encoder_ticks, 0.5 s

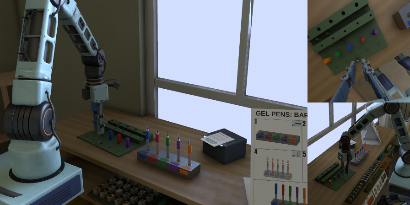R joints -24 21 -7 118 3 41 39, 422 129 79, 0 -1 -100, -40 -92 1, 20. Torso joints 283. Camera -509 -759 644, 78 52 -34, 56 -83 -1
1771,2286,1971,3396,2082,2515,2496,20,283

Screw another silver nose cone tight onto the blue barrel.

1769,2295,1977,3408,2091,2490,2499,20,283
